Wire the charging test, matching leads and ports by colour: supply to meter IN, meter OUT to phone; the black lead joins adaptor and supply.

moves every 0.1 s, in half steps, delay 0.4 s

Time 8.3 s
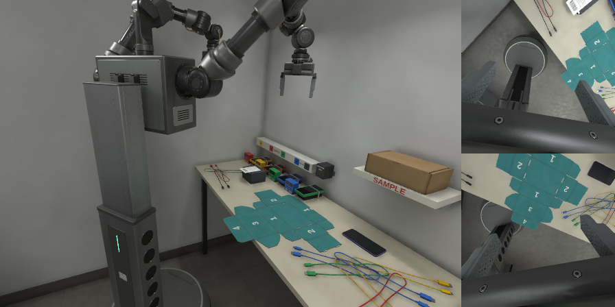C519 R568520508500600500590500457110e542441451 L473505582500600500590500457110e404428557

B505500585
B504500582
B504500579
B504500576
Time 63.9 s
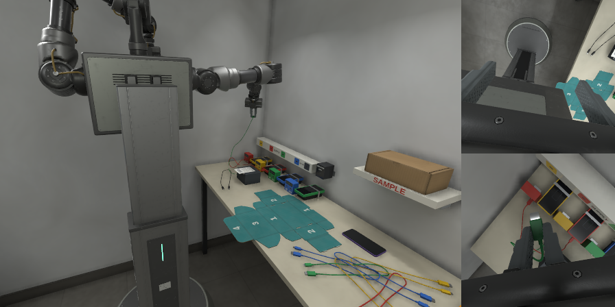C519 R540564650507592538598500482015e552497566 L404505540500600500590500544110e352418496

R511380509508504499500
R511380507508502499500
R511378507506502499500
R511382507506502497500
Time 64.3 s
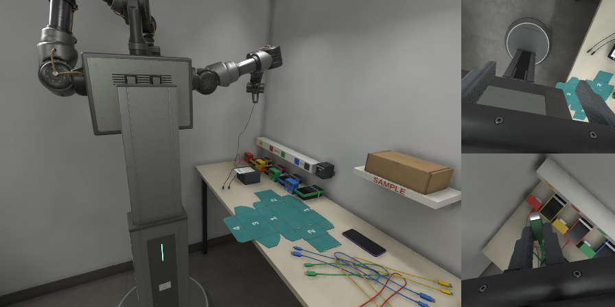C519 R542540652509590542598500480015e549479563 L404505540500600500590500544110e352418496

R511382509508504497500
R511384509508504497500
R511390507506504499500
R508414505504502498500
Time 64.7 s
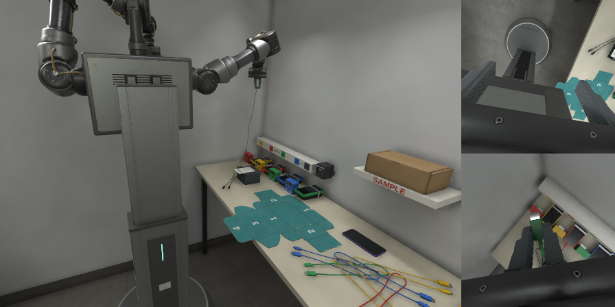C519 R544517653510588547598500478015e544464561 L404505540500600500590500544110e352418496

R506440505504502498500
R504470502
hold
hold
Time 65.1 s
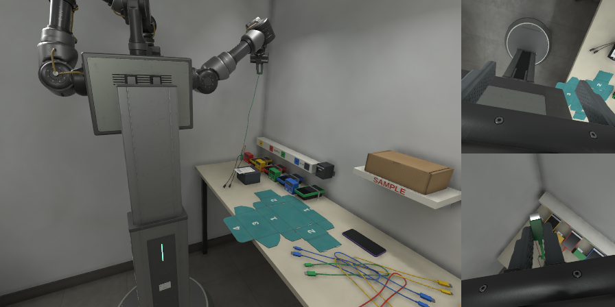C519 R546495655512585550597500476015e536452560 L404505540500600500590500544110e352418495

hold
hold
hold
hold
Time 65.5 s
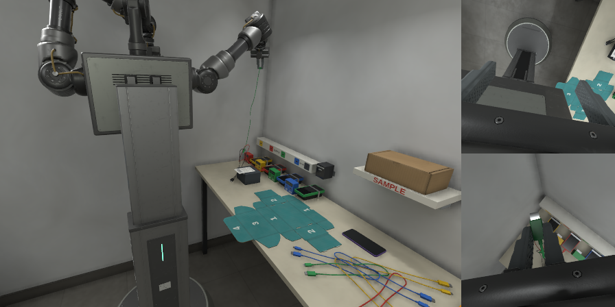C519 R547489655513585552597500475015e532448561 L404505540500600500590500544110e352418495

hold
hold
hold
R486500496500498500500
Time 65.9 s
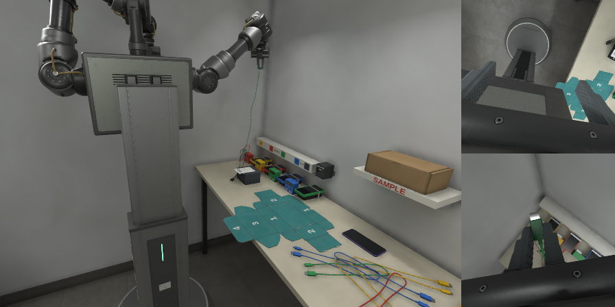C519 R547489655513585552597500475015e532448561 L404505540500600500590500544110e352418496

R471498493502496500500e502490484
R447498486502494500500e503484472
R428498480502494500500e503486470
R416498477504492500500e507492475
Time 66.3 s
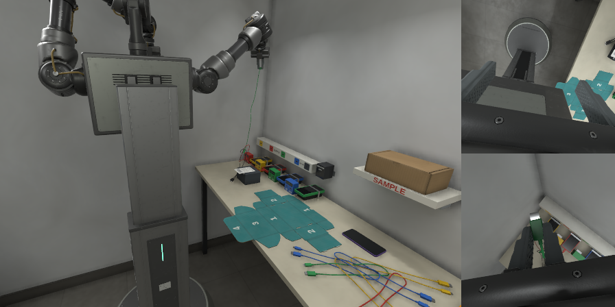C519 R547489655513585552597500475015e532448561 L404505540500600500590500544110e352418496

R412498478504492500500
R412498478504492500500
R412500480502492500500
R414500478502492500500
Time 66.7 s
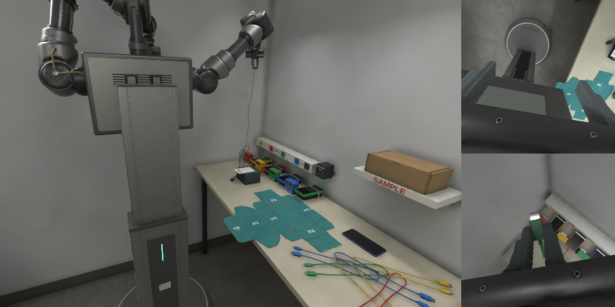C519 R536489653512584553598500479015e532446556 L404505540500600500590500544110e352418496

R418500479502492500500
R434498483502492500500
R455498489502494500500
R478500496
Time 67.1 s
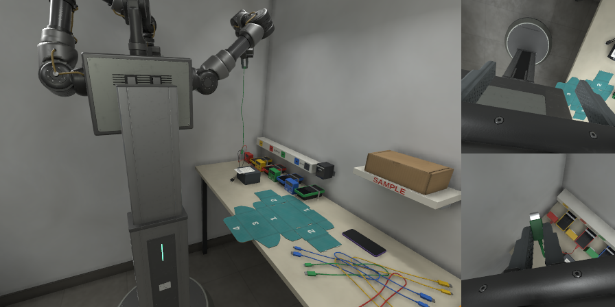C519 R519489648509582556599500484015e533444553 L404505540500600500590500544110e352418495

hold
hold
hold
hold
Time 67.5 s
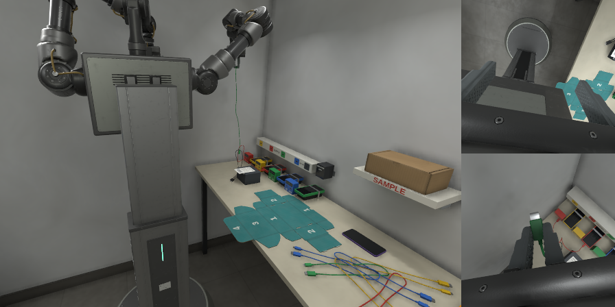C519 R507489645507581558599500488015e531443552 L404505540500600500590500544110e352418495

R498498498
hold
hold
hold
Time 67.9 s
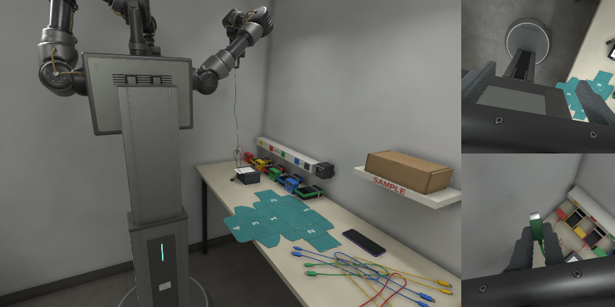C519 R508489646506581558599501488015e531443552 L404505540500600500590500544110e352418495

hold
hold
hold
hold
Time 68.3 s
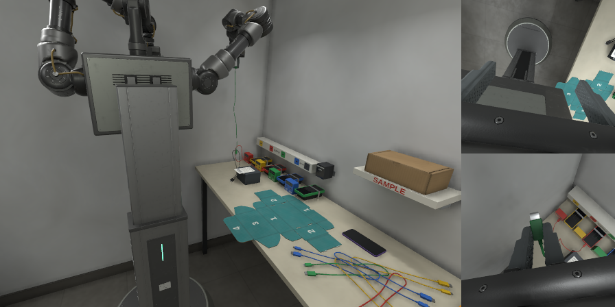C519 R507489645506581558599500488015e531443552 L404505540500600500590500544110e352418495

hold
hold
hold
hold
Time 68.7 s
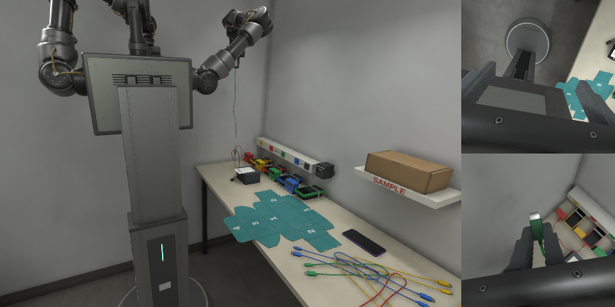C519 R507489645506581558599500488015e531443552 L404505540500600500590500544110e352418495

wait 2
R510506503
R521516506
R541534515
R556548520498500500500
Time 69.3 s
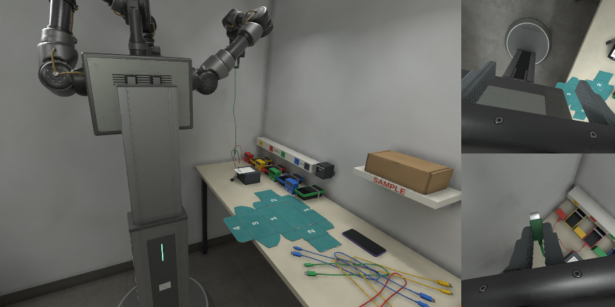C519 R507489645506581558599500488015e531443552 L404505540500600500590500544110e352418495

R568556524
R572558524498502500500
R572558524498502500500
R570556524
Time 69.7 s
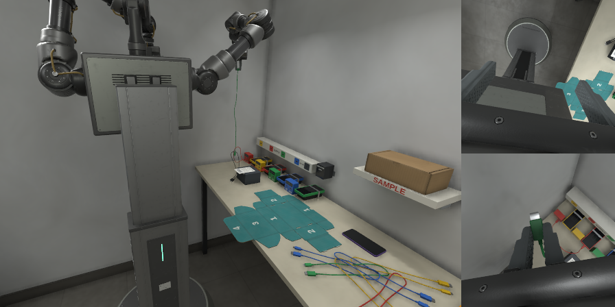C519 R512494647506582557599500488015e534445553 L404505540500600500590500544110e352418495

R566554523498500500500
R564552523
R550540518498500500500
R535528512
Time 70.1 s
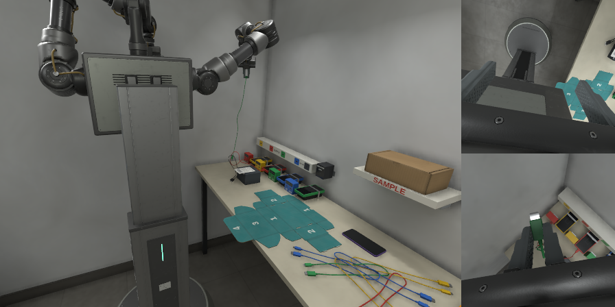C519 R526505652506583556599500488015e540454555 L404505540500600500590500544110e352418495

R515512506
R504502500500502498500
hold
R496498498
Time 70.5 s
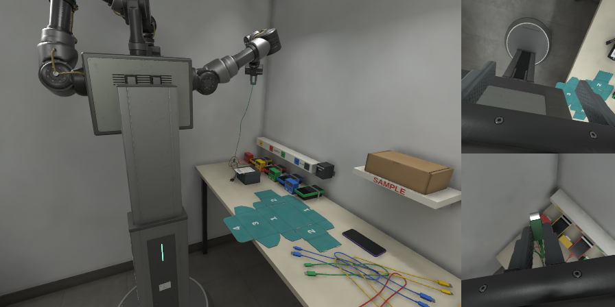C519 R538514657506583555599500488015e544462558 L404505540500600500590500544110e352418495

hold
hold
hold
hold
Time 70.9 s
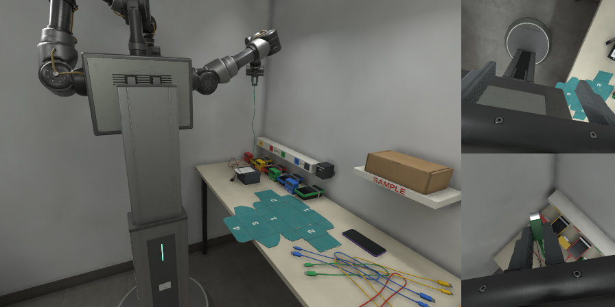C519 R539515657507583555599500487015e544463559 L404505540500600500590500544110e352418495

hold
hold
hold
hold
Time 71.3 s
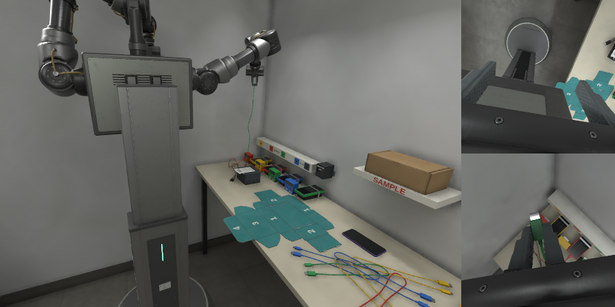C519 R539516657507583555599500487015e544463559 L404505540500600500590500544110e352418495

hold
hold
hold
hold
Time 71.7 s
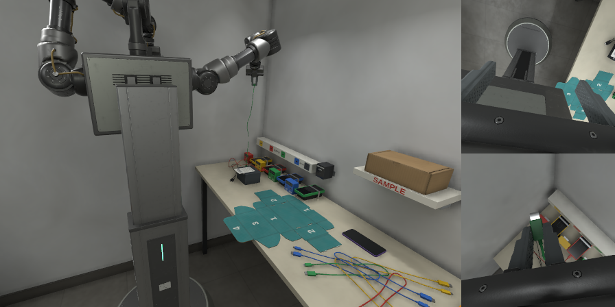C519 R539515657507583555599500487015e544463559 L404505540500600500590500544110e352418495

hold
hold
hold
hold
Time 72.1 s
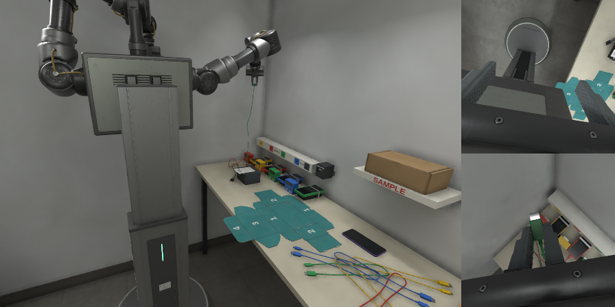C519 R539515657507583555599500487015e544463559 L404505540500600500590500544110e352418495

hold
hold
hold
hold
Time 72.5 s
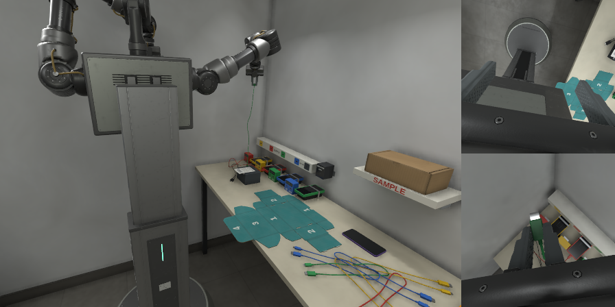C519 R539515657507583555599500487015e544463559 L404505540500600500590500544110e352418495

hold
hold
hold
hold
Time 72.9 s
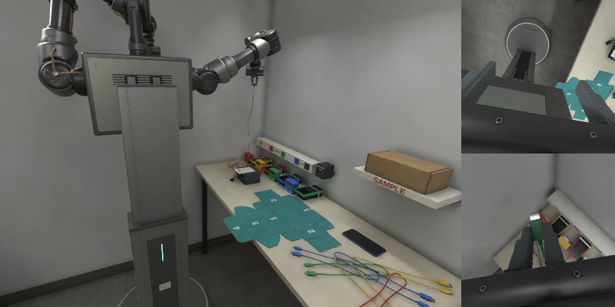C519 R539515657507583555599500487015e544463559 L404505540500600500590500544110e352418495

hold
hold
hold
hold
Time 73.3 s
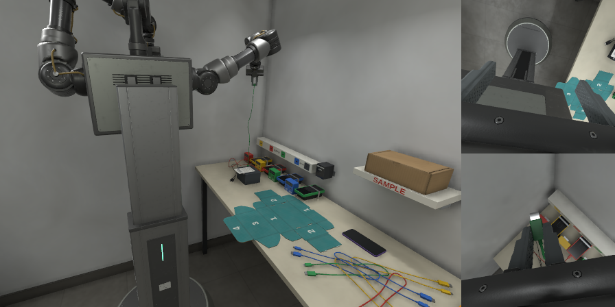C519 R539515657507583555599500487015e544463559 L404505540500600500590500544110e352418495

hold
hold
hold
hold
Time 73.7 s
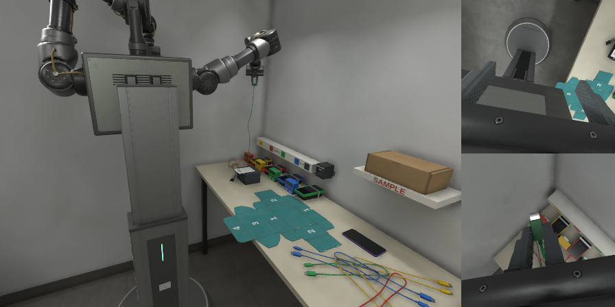C519 R539515657507583555599500487015e544463559 L404505540500600500590500544110e352418495

hold
hold
hold
hold
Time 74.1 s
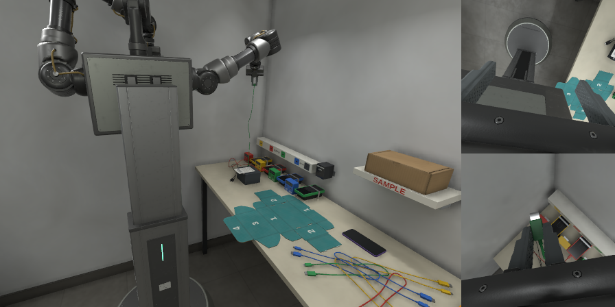C519 R539515657507583555599500487015e544463559 L404505540500600500590500544110e352418495

hold
hold
hold
hold
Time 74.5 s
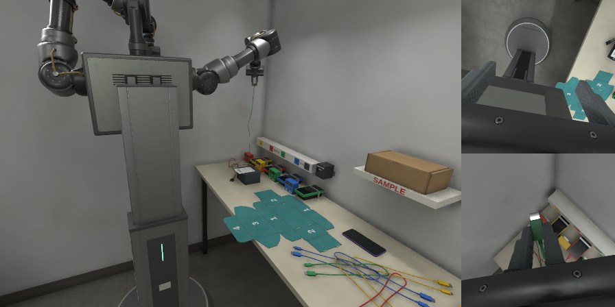C519 R539515657507583555599500487015e544463559 L404505540500600500590500544110e352418495

hold
hold
hold
hold
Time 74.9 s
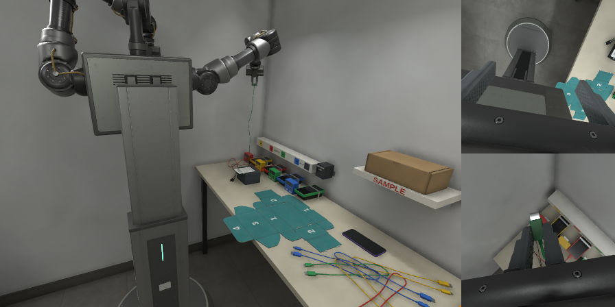C519 R539515657507583555599500487015e544463559 L404505540500600500590500544110e352418495

hold
hold
hold
hold
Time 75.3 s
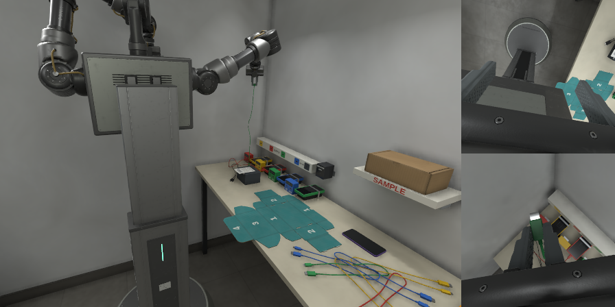C519 R539515657507583555599500487015e544463559 L404505540500600500590500544110e352418495

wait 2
R505480492
R512458485
R521424470500502502500
R529402455498504502500
R538404434498506500500e488446446
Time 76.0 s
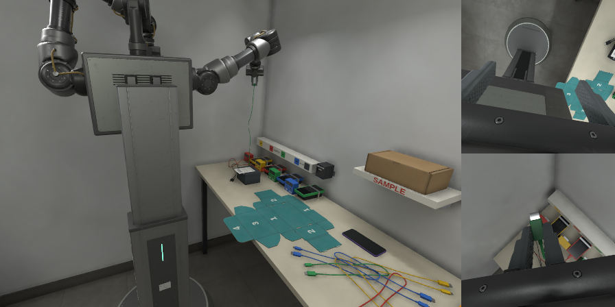C519 R539515657507583555599500487015e544463559 L404505540500600500590500544110e352418495

R546424415e496452423
R552458393498504500500e515474399
R560484378498504502500e523488384
R563500370498504502500e527504380
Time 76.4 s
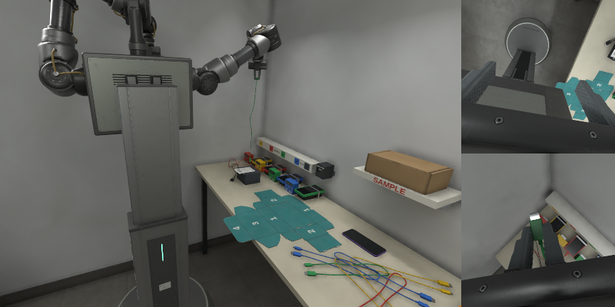C519 R543503652507584554599501486015e543457554 L404505540500600500590500544110e352418495

R563504368498504500500
R555512369494508501500
R548526373490514501500e499504399
R540552380481526504500e491498419
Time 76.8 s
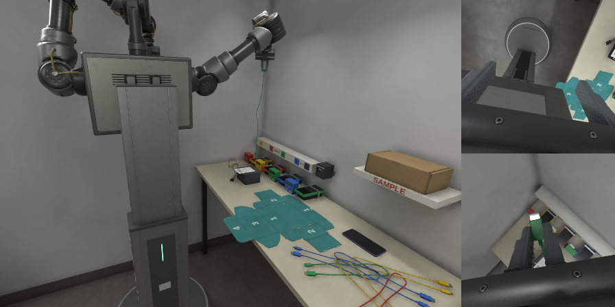C519 R553493633509584554599500483015e545451536 L404505540500600500590500544110e352418496

R531576385477536508500e495504437
R524592390473542511500e493502453
R522600392473542511500e492500459
R515602397477538511500
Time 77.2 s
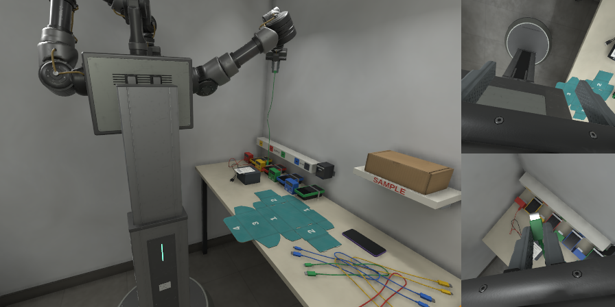C519 R565495608511585551598501478015e549454514 L405505540500600500590500544110e352418496

R502602410483526510500
R477604435496500502500
R452608462509472493500e528596427
R431610486521450488500e529626419
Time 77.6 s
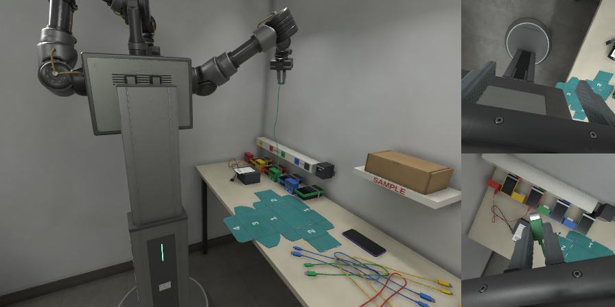C519 R570512586516593533589501454015e547454503 L404505540500600500590500544110e352418496

R422608499527440489500e521640418
R427596508527446493500
R443582510523460496500e509634457
R453576511518470498500e509660475
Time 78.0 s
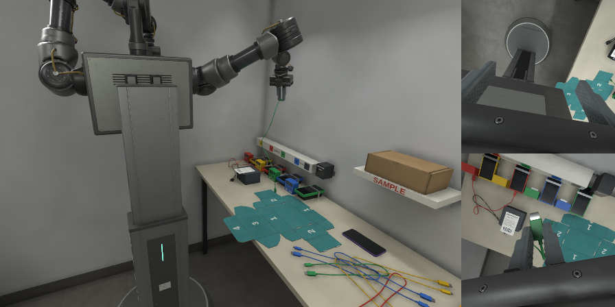C519 R567533572516595528587500451015e551466491 L404505540500600500590500544110e352418496

R468590519512486497500e508648497 Le502500500
R480612532508502499500
R495626542504520500500
R505630547502530500500
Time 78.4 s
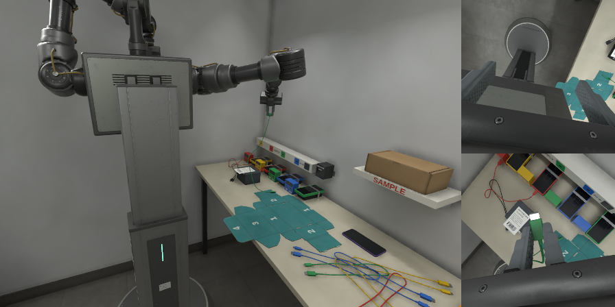C519 R554552573508587549599500484015e555493479 L404505540500600500590500544110e352418495

R509632547498534500500
R511634547496536500500e512560572
R516636540492548503500e522528591
R523638529485560506500e523520615
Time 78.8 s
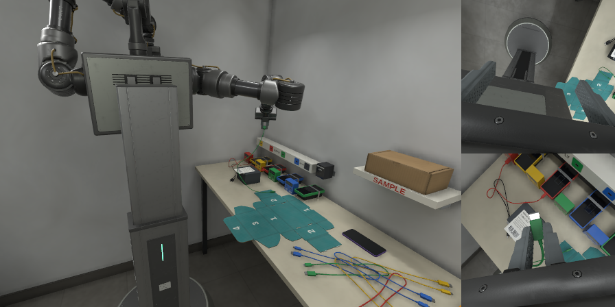C519 R549573578507583555599501485015e556519481 L404505540500600500590500544110e352418495

R530640521480574514500e513536634
R534638518476582519500e498554643
R542626517478578520500e479576614
R548612517484566518500e459598578
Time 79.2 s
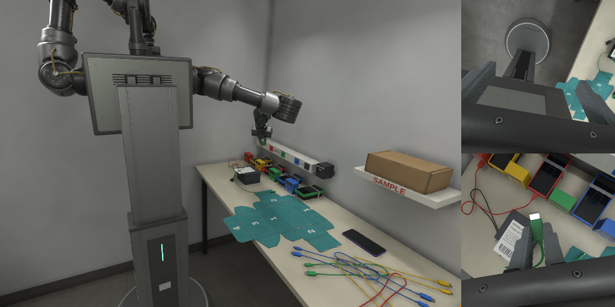C519 R551600587520585549592501461015e559532495 L404505540500600500590500544110e352418495

R539598514491544513500e448604536
R527584509497524508500e446594514
R514578504500510502500e452576499
R504572500e455566491
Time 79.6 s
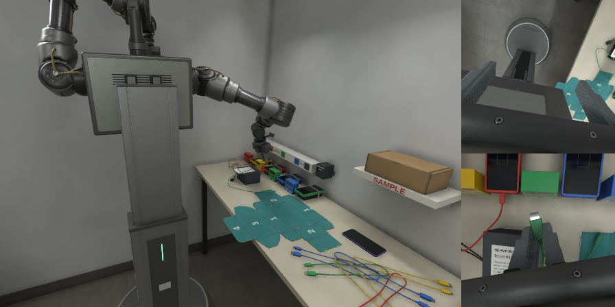C519 R557627592530593523561500421015e559542520 L404505540500600500590500544110e352418495

R498560500e463552490
R500542498e471538491
R502522498e485520494
Re492508497
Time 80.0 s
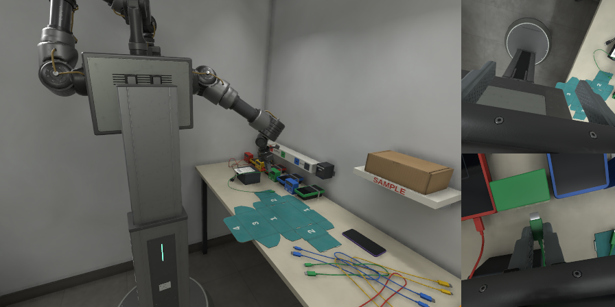C519 R564645594527595513542500409015e549561525 L404505540500600500590500544110e352418495

hold
hold
hold
R502500500
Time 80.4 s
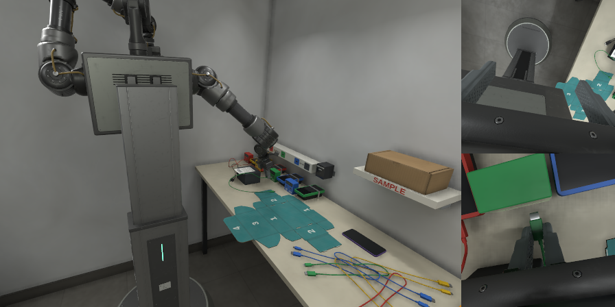C519 R564654594527595513542500409015e543568524 L404505540500600500590500544110e352418495

R506500501
R514500502
R518498502500500498500
R519500506
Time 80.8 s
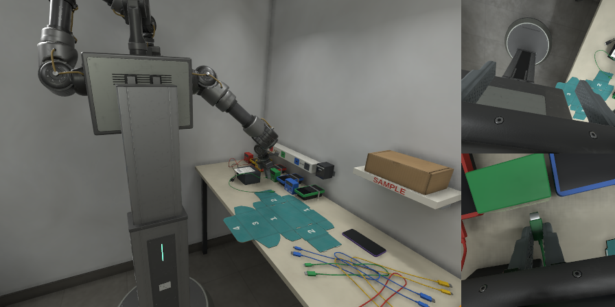C519 R564654594528595513542500409015e543569524 L404505540500600500590500544110e352418496

R519500506500500496500
R515500508
R513500508
hold
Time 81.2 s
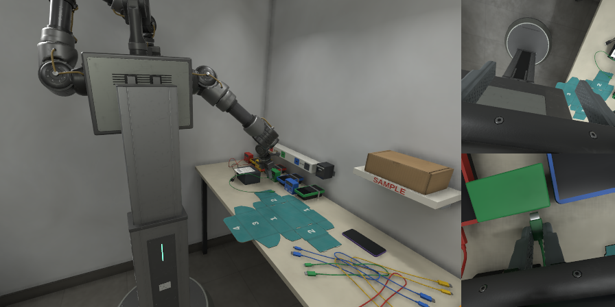C519 R566654594528595513542500409015e543568524 L404505540500600500590500544110e352418496

hold
hold
hold
hold
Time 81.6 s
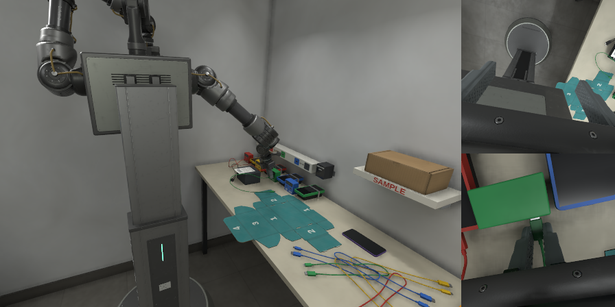C519 R568654595529595513543499409015e543567525 L404505540500600500590500544110e352418496

R508502505
R509502505
R511502507
R513502508
R515502508
R515502508502500496500
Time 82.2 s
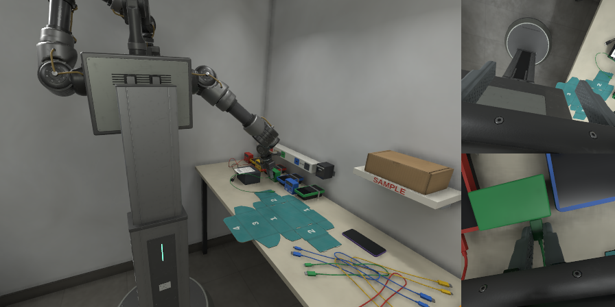C519 R568654595529595513542499409015e543567526 L404505540500600500590500544110e352418496

R517502510
hold
hold
hold
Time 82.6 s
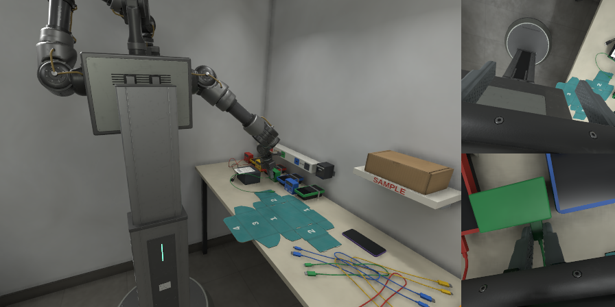C519 R569654595529595513542500409015e543567526 L404505540500600500590500544110e352418496

R515502508502500498500
R511500507
R508500505500500498500
R502500502500500500500
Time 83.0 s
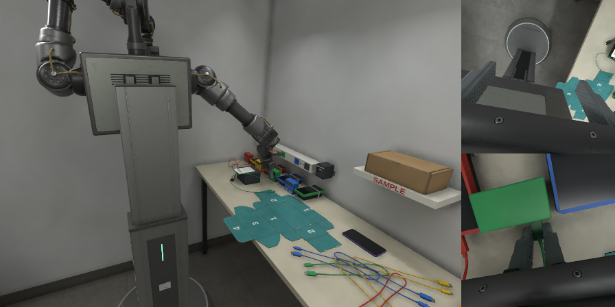C519 R569654595529595513542500409015e543567526 L403505539500600500590500544110e352418496

R500500500
R498500500
hold
R496500500
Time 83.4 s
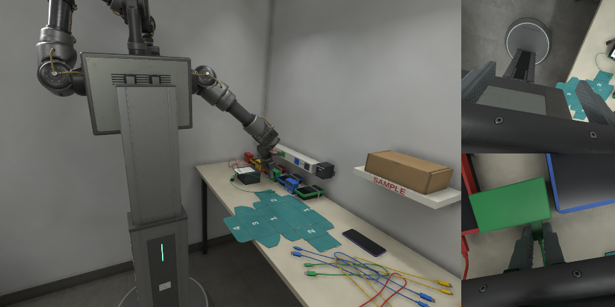C519 R569654595528595513542500409015e543567526 L404505540500600500590500544110e352418496

hold
hold
R496500500500500502510
R496500500500500502509
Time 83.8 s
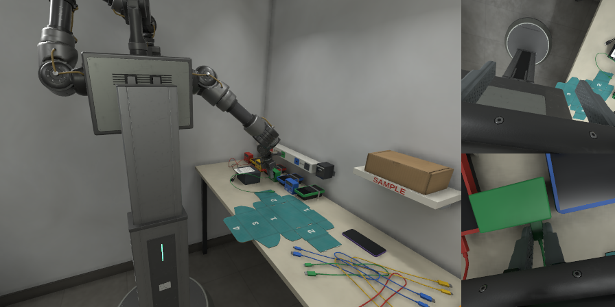C519 R569654595528595513542500409015e543567526 L404505540500600500590500544110e352418496

hold
hold
R496492498
R489476493
R474454481500494502500
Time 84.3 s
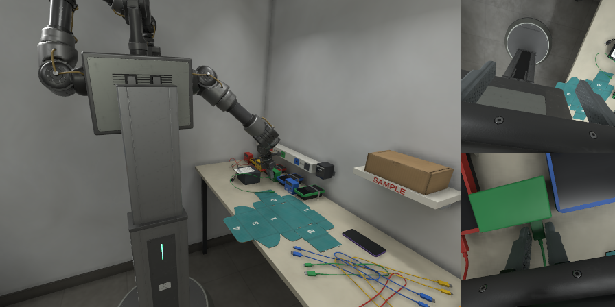C519 R568654595528595513542500409024e543568526 L404505540500600500590500544110e352418496

R454432465498482504500
R446412444495464506497e535454441
R450400428493446509500e564404435
R457396417489434513500e577362438
